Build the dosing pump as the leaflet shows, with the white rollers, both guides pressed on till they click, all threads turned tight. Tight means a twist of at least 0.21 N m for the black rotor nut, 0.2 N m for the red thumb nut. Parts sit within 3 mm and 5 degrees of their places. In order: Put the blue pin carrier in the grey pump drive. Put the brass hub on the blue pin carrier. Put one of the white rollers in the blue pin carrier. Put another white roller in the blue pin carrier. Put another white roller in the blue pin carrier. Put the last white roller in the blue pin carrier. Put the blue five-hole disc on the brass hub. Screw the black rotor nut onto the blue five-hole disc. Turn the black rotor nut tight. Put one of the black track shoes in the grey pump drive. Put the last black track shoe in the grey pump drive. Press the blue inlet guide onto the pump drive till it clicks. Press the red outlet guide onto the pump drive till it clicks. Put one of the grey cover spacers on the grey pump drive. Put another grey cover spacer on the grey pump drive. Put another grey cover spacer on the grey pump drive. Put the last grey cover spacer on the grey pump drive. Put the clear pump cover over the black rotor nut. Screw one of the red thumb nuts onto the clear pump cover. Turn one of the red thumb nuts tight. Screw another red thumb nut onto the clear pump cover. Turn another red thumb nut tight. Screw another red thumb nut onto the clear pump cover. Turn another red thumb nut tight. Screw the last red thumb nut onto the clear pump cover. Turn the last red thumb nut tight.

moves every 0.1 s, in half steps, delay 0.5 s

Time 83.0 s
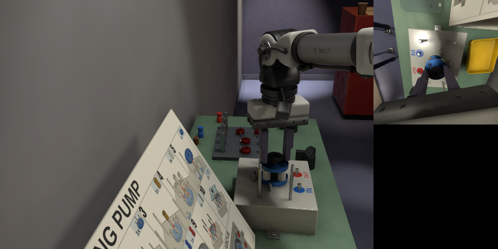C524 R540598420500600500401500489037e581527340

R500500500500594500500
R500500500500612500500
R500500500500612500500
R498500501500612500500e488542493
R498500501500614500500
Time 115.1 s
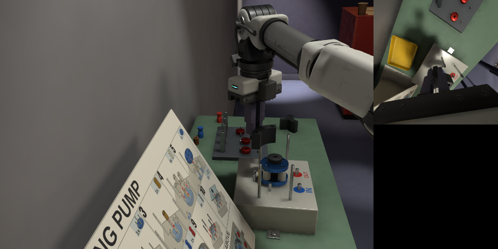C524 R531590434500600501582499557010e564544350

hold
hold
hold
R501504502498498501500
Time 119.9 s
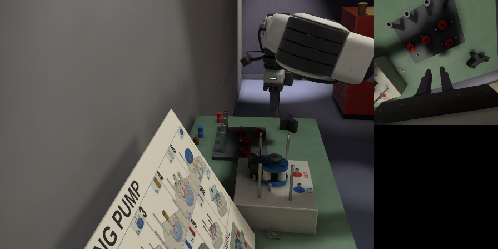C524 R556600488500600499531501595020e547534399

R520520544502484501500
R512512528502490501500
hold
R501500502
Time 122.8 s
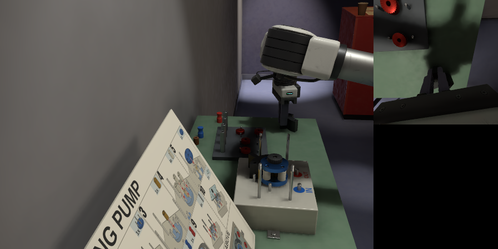C524 R568619517500600500497500600011e547543431

R465448408498488501500e497502399
R462450407498486501500e502508400
R460450407500486500500
R462450407500486500500
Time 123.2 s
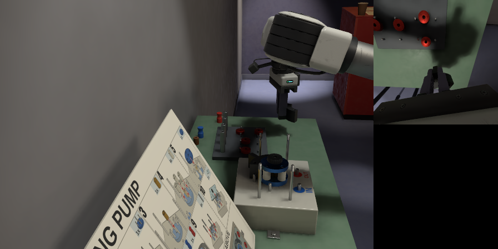C524 R564607505501600500489500599010e547536420

R464450406498486499500
R463450409498486499500
R463452409500488500500
R462458405500488500500
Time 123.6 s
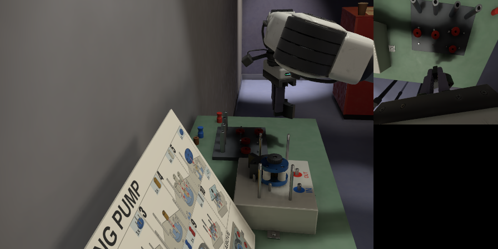C524 R557597488500600500481500598010e547534398

R460468401498486501500e541504416
R461482401498486501500
R460494399498486501500
R459498397499486498500
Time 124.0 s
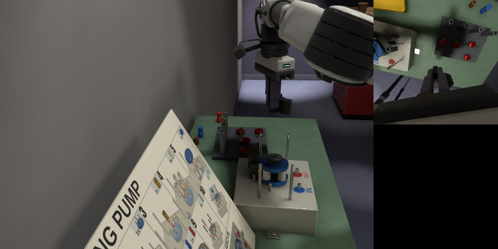C524 R548585466501600500470500595010e553530377

R459500397499486498500
R460510399500488500500
R462522400498488501500e549514445
R469540415498488501500e542512457
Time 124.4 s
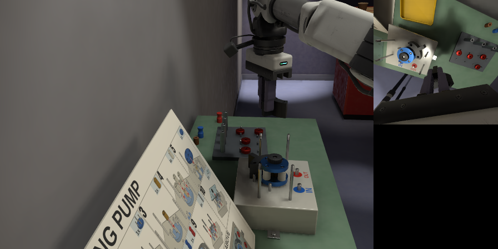C524 R540580445500600500461500592010e562530359

R478558442500488500500e527522470
R487564468500490500500e511530480
R494554487500492500500
R498534499
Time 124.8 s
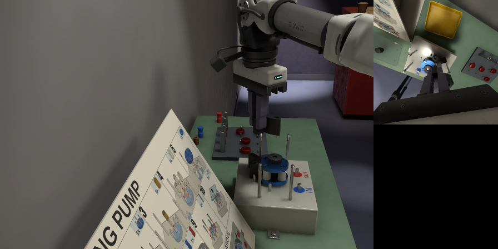C524 R531581423501600500452500588010e572533345

R501514502
hold
hold
hold
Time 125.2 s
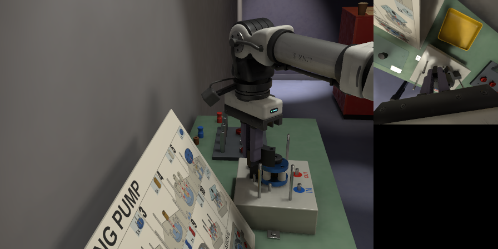C524 R527593411501600500445501584010e579538338

R500500500
R501504498501502502500
R501508498
R499508498
R500510500
R500510500
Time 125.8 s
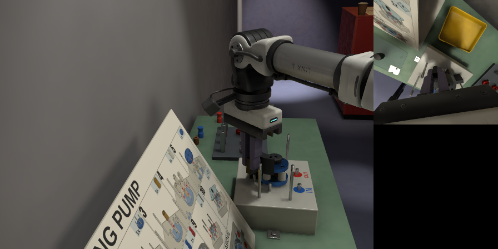C524 R526596411501600500444500583010e578540337

R500510500
R500510500
R500510500
R500510500
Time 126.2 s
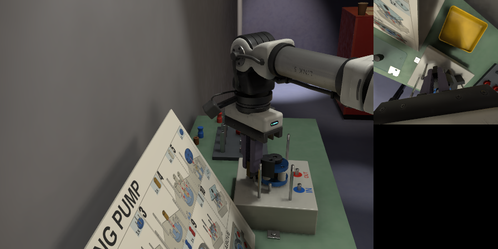C524 R526597411500600500445500584010e579541337

R500510500
R501510502
R501510502
R500510500
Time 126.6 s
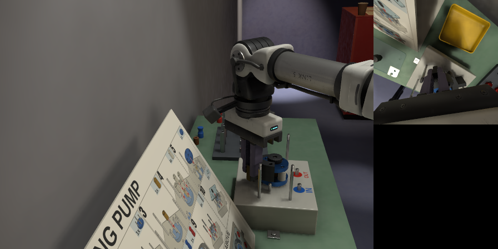C524 R527600411500600500445500583010e579542336

R500510500
R500514500
R500512500
R500510500
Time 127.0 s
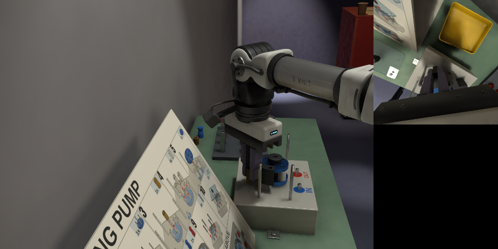C524 R526602411500600500445500583010e578543336

R498510501
R498510501
R498508501
hold
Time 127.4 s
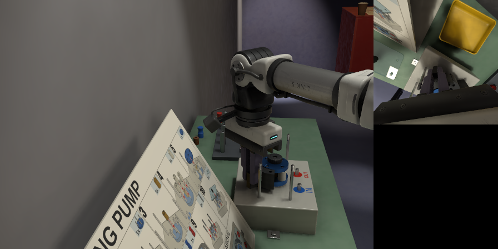C524 R527604411500600500445500583010e578544336

hold
R500500500500500500500
hold
hold
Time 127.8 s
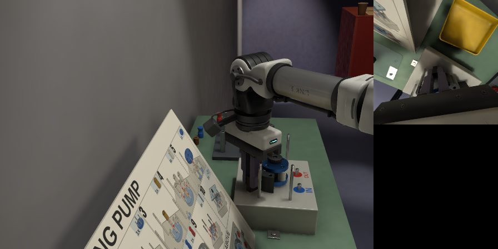C524 R527606411500600500445500584010e578545336

hold
R500500500500500500510
R500500500500500500505
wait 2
R500492500
R500472500
R500454500
R499440498
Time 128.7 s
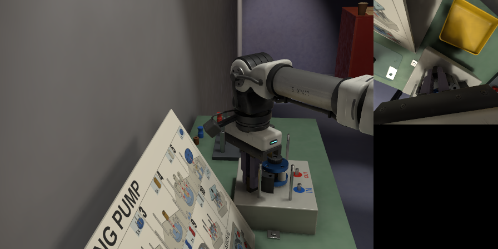C524 R527606411500600500445500584015e578545336

R500434500498500501500
R498432501498502501500
R495438512500508500512
R491452536499520502500
